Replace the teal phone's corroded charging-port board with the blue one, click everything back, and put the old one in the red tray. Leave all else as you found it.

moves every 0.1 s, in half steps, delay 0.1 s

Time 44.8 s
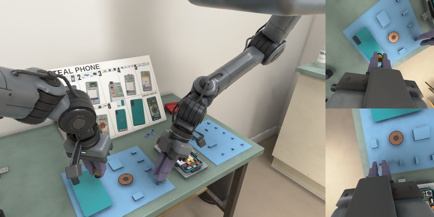C528 R499623371459586471444501583015e586539438 L460608361505597525598500482014e428506279

R498516501
R498512501
R498508501
R500506500
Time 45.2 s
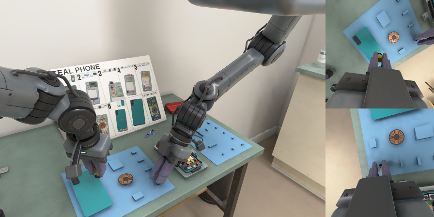C528 R499626371458586471444501583015e586539437 L460608361505597525598500482014e428506279

hold
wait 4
R497500500
hold
hold
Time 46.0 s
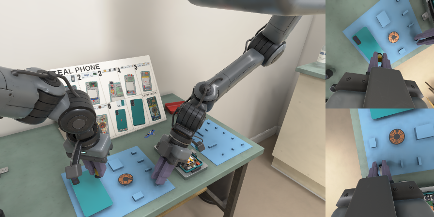C528 R499626371458586471444501583015e586539437 L460608361505597525598500482014e428506279

hold
hold
R500500500500500500496
hold
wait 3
